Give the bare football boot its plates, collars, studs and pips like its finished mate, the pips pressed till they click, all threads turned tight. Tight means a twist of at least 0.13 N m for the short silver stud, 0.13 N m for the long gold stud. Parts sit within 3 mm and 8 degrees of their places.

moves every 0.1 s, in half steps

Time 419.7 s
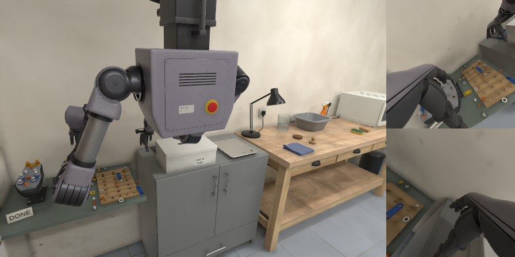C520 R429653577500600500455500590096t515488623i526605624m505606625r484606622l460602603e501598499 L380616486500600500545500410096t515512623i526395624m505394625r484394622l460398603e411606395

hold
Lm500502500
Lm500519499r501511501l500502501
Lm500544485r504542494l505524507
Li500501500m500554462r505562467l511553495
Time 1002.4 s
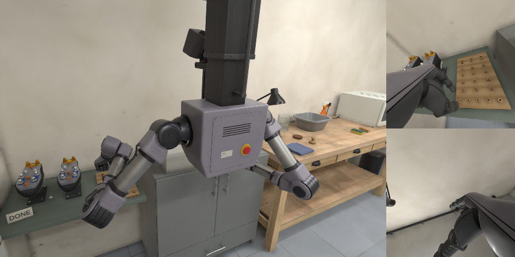C520 R599607554564432535427459554096t515488623i526605624m505606625r484606622l460602603e626636451 L402656501512599506576495435011t515472625i522436625m505456574r489460566l473462559e425634404

L559532521501560513500
L545534515504548513500
L531530512504532510500
L520524509503520506500
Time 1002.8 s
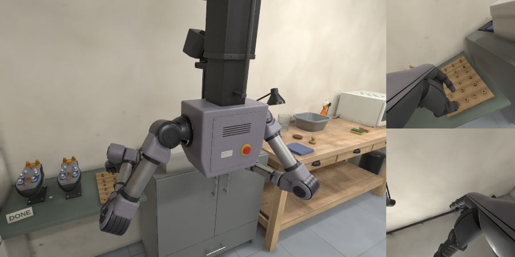C520 R599607554564432535427459554096t515488623i526605624m505606625r484606622l460602603e626636451 L410662504505600506552502415011t515472625i522436625m505456574r489460566l473462559e438644406

L511516506503512503500
hold
hold
L500500500
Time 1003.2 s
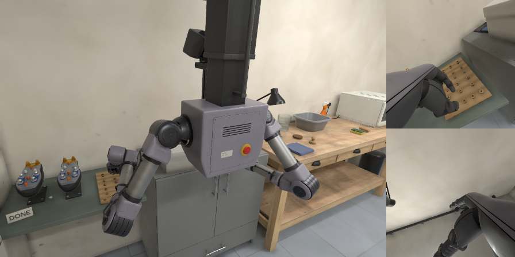C520 R599607554564432535427459554096t515488623i526605624m505606625r484606622l460602603e626636451 L411664504504600506549503413011t515472625i522436625m505456574r489460566l473462559e441645406

hold
B501504502
B502513509
B503527519
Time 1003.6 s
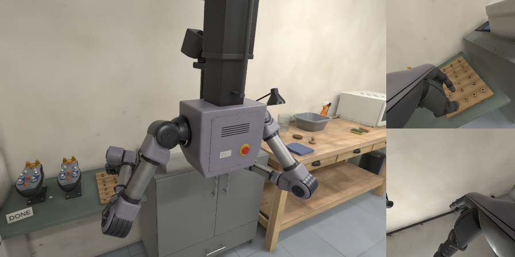C520 R595607555563431536425459553096t515488623i526605624m505606625r484606622l460602603e624636452 L408664502505600507551503414011t515472625i522436625m505456574r489460566l473462559e439645404

B503541529
B504552536
B504559540
B504561542
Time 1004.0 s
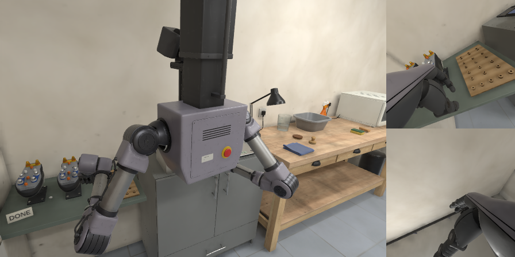C520 R562607551559432543420459544096t515488623i526605624m505606625r484606622l460602603e605636452 L382664478504600507560503420011t515472625i522436625m505456574r489460566l473462559e426645387

B504560542
B504555539
B503547533
B503536525
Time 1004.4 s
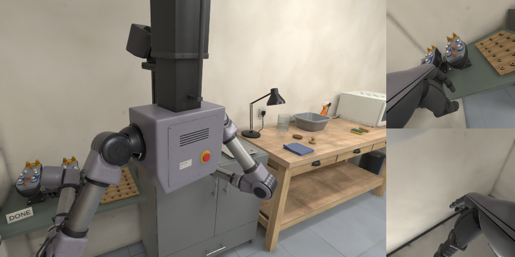C520 R530607544554432549416459536096t515488623i526605624m505606625r484606622l460602603e582636451 L359664452503600507568503427011t515472625i522436625m505456574r489460566l473462559e412645365

B502522516
hold
hold
hold
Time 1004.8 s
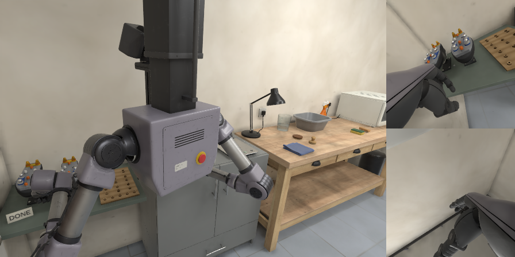C520 R526607543553432550415459534096t515488623i526605624m505606625r484606622l460602603e577636450 L357664448503600508570503428011t515472625i522436625m505456574r489460566l473462559e409645359

hold
hold
hold
hold
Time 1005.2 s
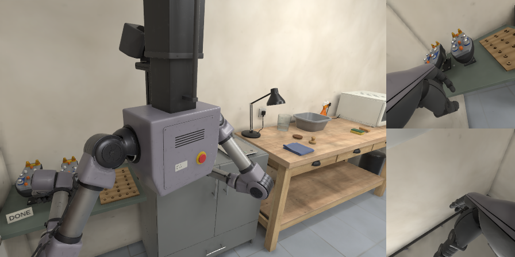C520 R526607543553432550415459534096t515488623i526605624m505606625r484606622l460602603e577636450 L356664448503600507570503428011t515472625i522436625m505456574r489460566l473462559e410645360

L499512507499514503500
L498524513497532506500
L498534522497546511500
L497538527500556516500
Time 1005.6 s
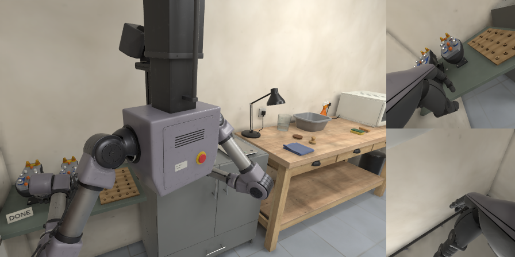C520 R526607543553432550415459534096t515488623i526605624m505606625r484606622l460602603e577636450 L356670451499600505549505413011t515472625i522436625m505456574r489460566l473462559e409646361

L495540532503562521500
L493536533506562524500
L490534535513560527500
L485534536516556532500
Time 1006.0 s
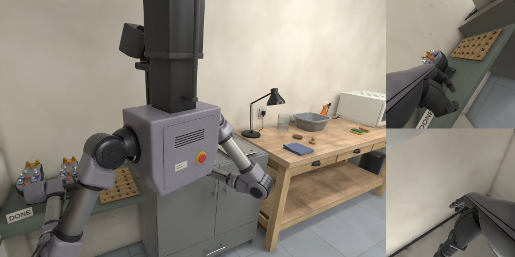C520 R526607543553432550415459534096t515488623i526605624m505606625r484606622l460602603e577636450 L353677459484598515504516401011t515472625i522436625m505456574r489460566l473462559e408647363

L480532534518550536500
L476530536521546539500
L470528533522540540500
L465528531521532543500
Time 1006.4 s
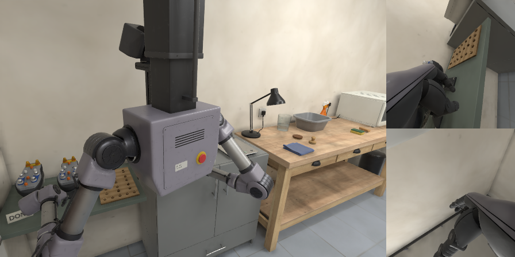C520 R526607543553432550415459534096t515488623i526605624m505606625r484606622l460602603e577636450 L347683467465586537467526409011t515472625i522436625m505456574r489460566l473462559e407648367

L459528529521524546500
L455530527521520546500
L451536523516514546500
L446542518513506545500
